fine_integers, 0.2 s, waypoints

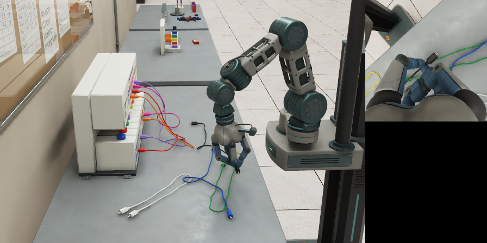R 344 262 60, -18 -2 -98, 97 13 -19, 0, tips 0 -17 155, -23 0 94, 0 -3 147, 16 0 123. Base. Camera 565 1698 789, -3 -93 -37, -100 4 -1
34418,26199,5961,-19777,-22642,2036,0,0,-1726,15514,-2281,0,9389,0,-350,14697,1585,0,12252,0,0,0

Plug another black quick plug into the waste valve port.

34507,25958,6199,-19844,-22611,2083,35,0,-809,15006,-2382,0,9889,0,-450,14697,2235,0,11202,4,0,-2
